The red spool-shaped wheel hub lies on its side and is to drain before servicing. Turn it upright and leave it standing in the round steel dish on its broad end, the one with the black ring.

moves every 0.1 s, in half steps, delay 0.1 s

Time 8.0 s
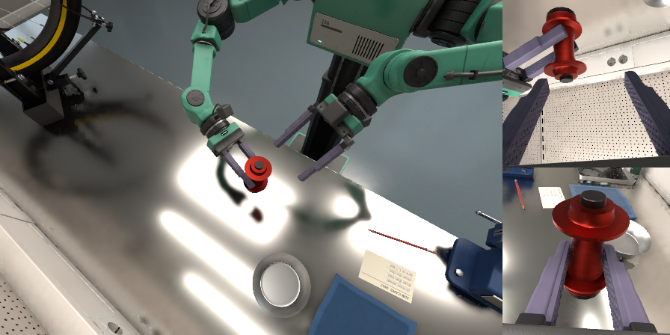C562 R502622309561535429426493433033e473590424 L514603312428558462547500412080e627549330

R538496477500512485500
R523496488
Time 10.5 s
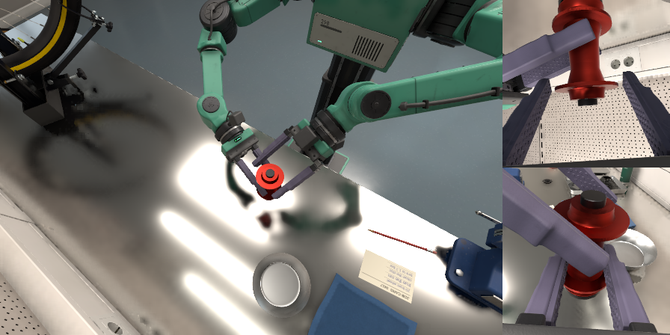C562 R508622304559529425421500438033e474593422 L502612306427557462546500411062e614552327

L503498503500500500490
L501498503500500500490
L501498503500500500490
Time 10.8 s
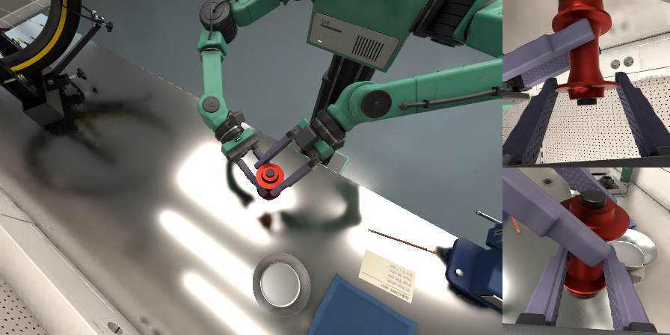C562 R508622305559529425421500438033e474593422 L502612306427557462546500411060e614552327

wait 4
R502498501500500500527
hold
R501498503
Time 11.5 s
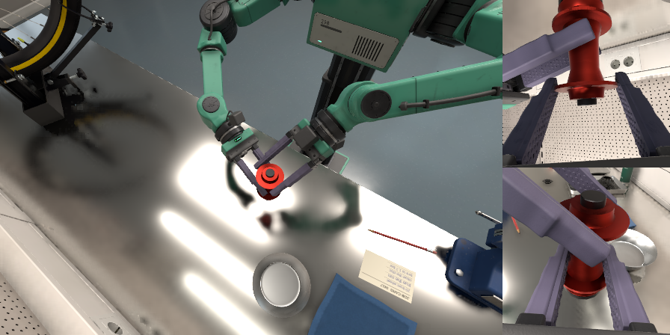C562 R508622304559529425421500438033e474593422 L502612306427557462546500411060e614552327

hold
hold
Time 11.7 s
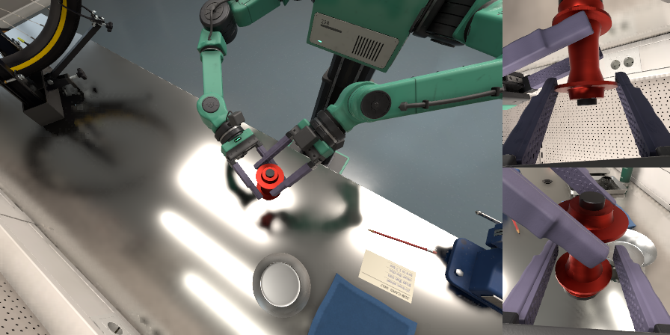C562 R507621304559529425421500438060e474593422 L502612306427557462546500411060e614552327

hold
R499496508500500500520
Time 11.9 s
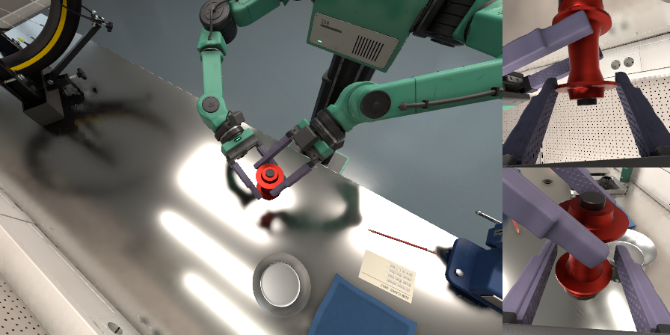C562 R508621304559529425421500438060e474593422 L502612306427557462546500411060e614552327

R491494516
R481488529 L505498498
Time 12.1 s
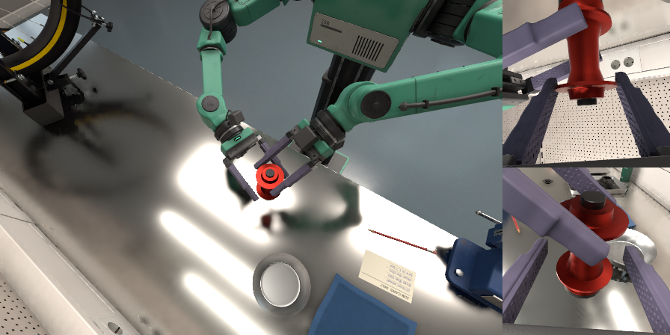C562 R507621305559529425421500438080e474593423 L502612306427557462546500411060e614552327

R469480545 L508498491
R460476557 L513498475500496500500
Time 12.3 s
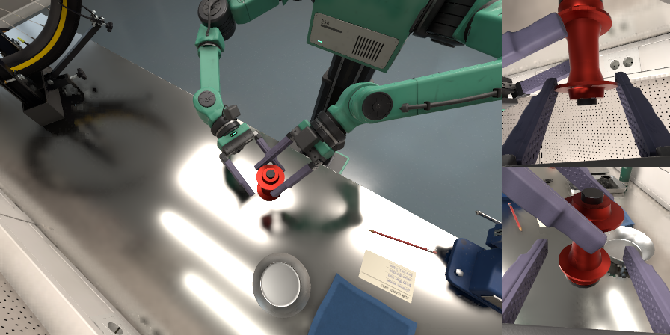C562 R504620309559529425421500439080e473592426 L503612305427557462546500411060e614552327

R459476559 L517498457500490500500e502500501
R466480548 L518500440500486500500e498502499
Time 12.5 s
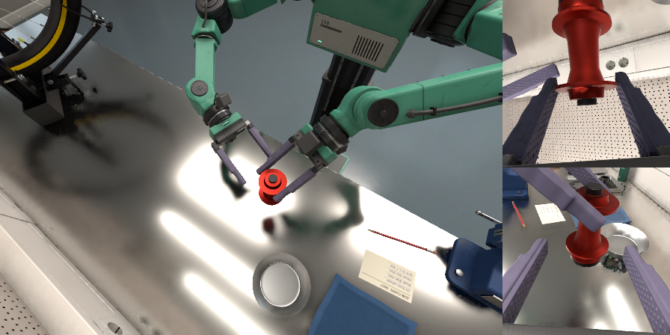C562 R499617315558529424421500439080e471591432 L504612301428557461548500412060e615553327

R477486533 L516502424500486500500e497508497
R489492519 L515504415500484500500
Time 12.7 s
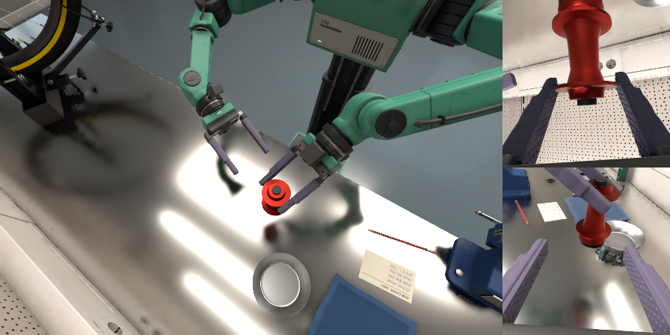C562 R495615320559529424421500439080e470589437 L505612294431558457553500415060e615553327

R497496507 L514508414499484502500
L513510416499484502500
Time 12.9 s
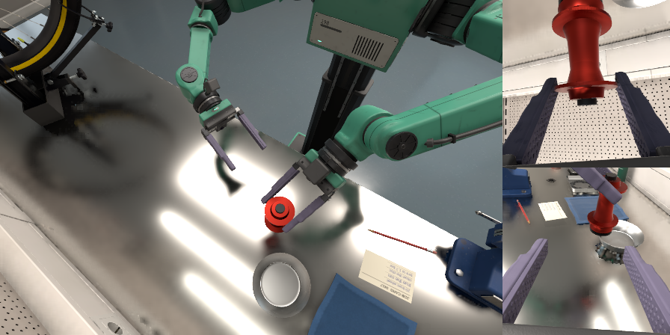C562 R494615321559529425421500439080e469589439 L507613282434557452559501419060e614555326

L512514418500484500500
L510518422498486499500
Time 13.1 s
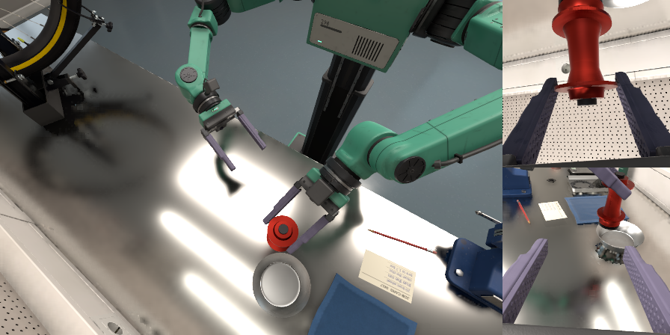C562 R494615321559529425421500439080e469589439 L508615274436558449563501422060e613556325

L510524423497484501500
L510530432499484502500
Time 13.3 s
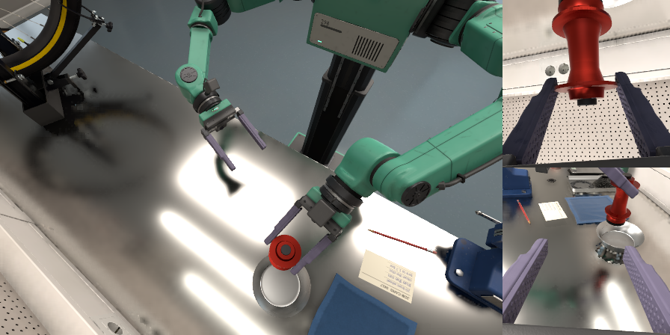C562 R494615321559529425421500438080e469589439 L509618263440557444568500427060e608561324

L508534447500488500500
L505532463500492500500
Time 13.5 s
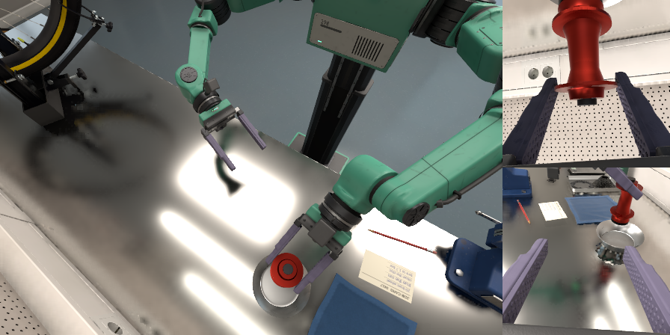C562 R494615321559529425421500439080e469589439 L510622256443558442572500430060e605565324

L504526482
L504516495
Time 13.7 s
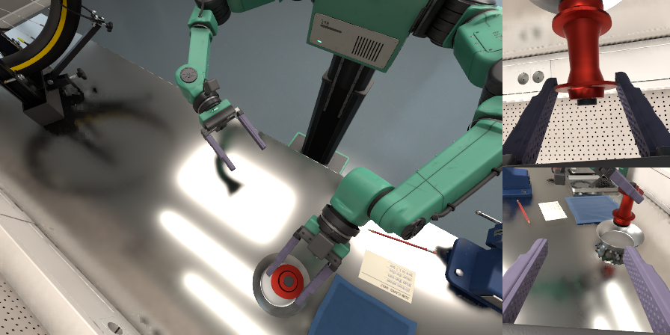C562 R494615321559529425421500438080e469589439 L510625254444558441573501431060e604566324

R503498503
L502498505
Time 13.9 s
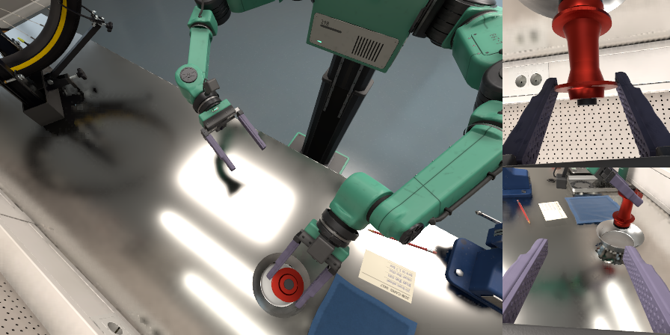C562 R494615321559529425421500438080e469589439 L510627253444557441573501431060e603568323

hold
hold
hold
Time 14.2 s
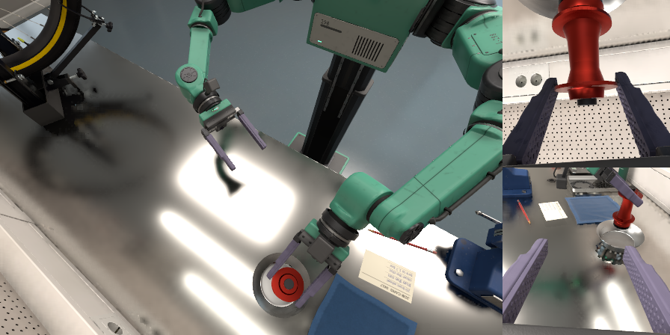C562 R494615321559529425421500438080e469589439 L510627253444557441573501431060e603568323

hold
L502496505
L501494507
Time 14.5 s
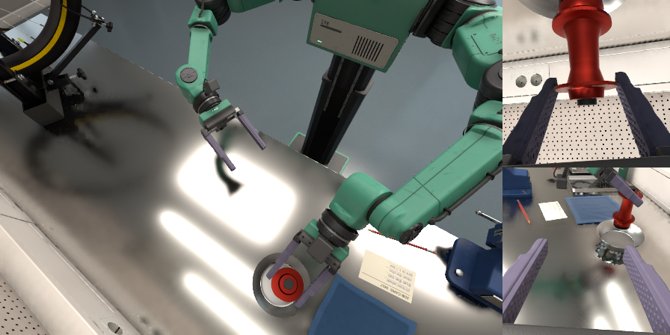C562 R494615321559529425421500438080e469589439 L510627253443558441573501431060e603568323

hold
hold
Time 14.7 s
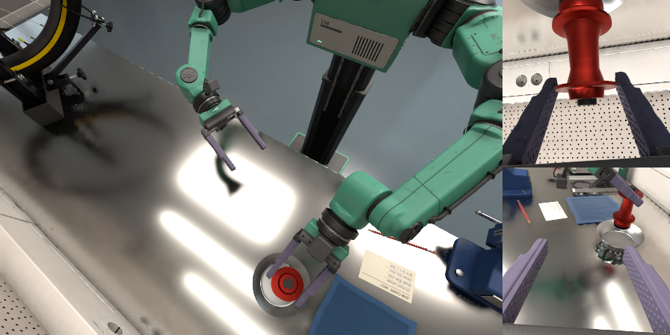C562 R494615321559529425421500438080e469589439 L510626253443557441573501431060e603568323

hold
L500514504
L498530505
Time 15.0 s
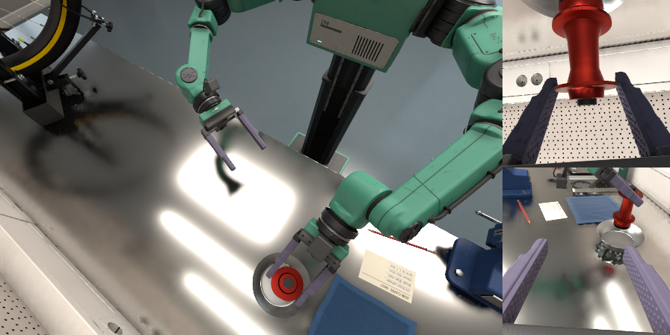C562 R494615321559529425421500438080e469589439 L510626253443557441573501431060e603568323

L499540506
L501544507
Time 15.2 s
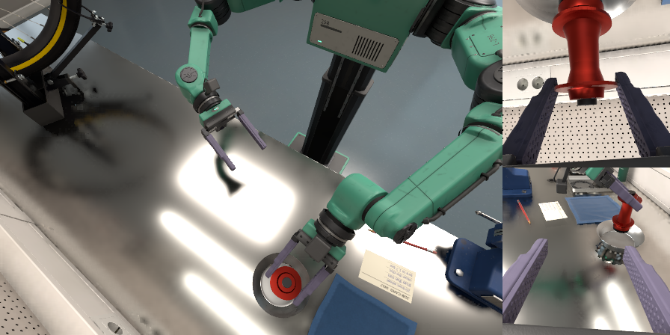C562 R494615321559529425421500438080e469589439 L509630254443557441573501431060e602569324

L499536506
L502524505
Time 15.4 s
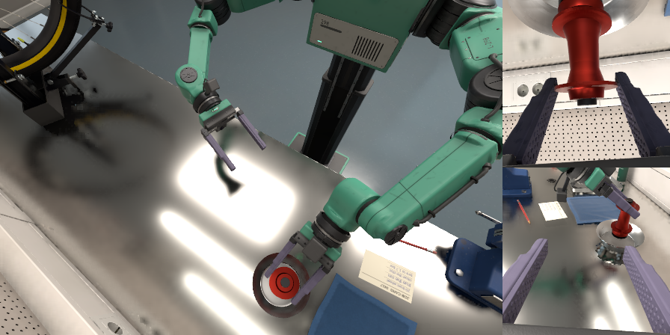C562 R494615321559529425421500438080e469589439 L509636254443558441573501431060e600573324

L502514505
L505508504
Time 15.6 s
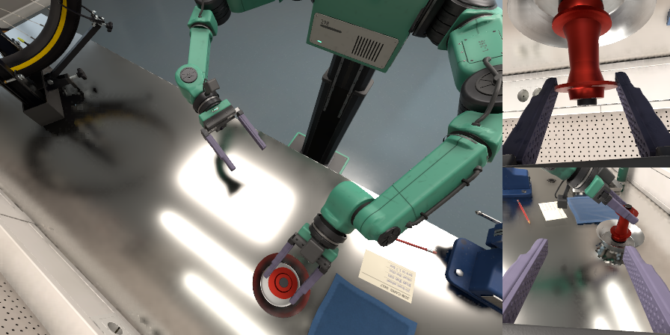C562 R494615321559529425421500438080e469589439 L509638254443557441573501431060e599573324

L505504504
hold
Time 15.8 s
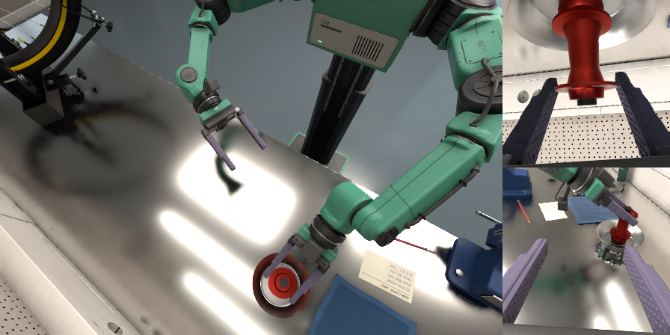C562 R494615322559529425421500438080e469589439 L509639254443557441573501431060e599574324

hold
L503504503501500498520
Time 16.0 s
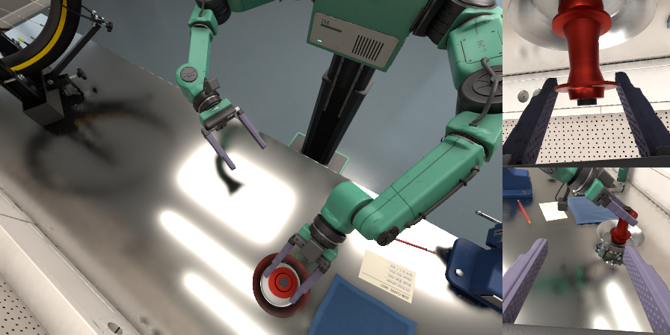C562 R494615322559529425421500438080e469589439 L509639254443557441573501431060e599574324

hold
hold
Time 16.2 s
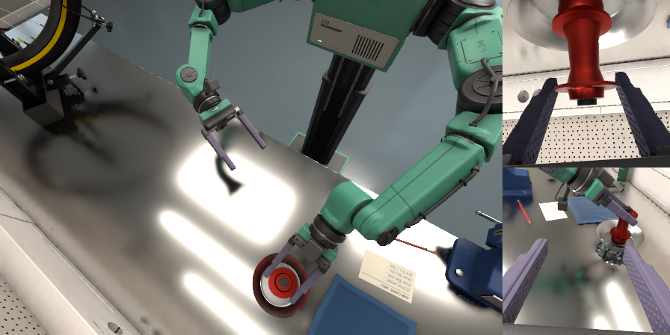C562 R494615322559529425421500438080e469589439 L509639254443557441573501431062e599574324

hold
L504498506
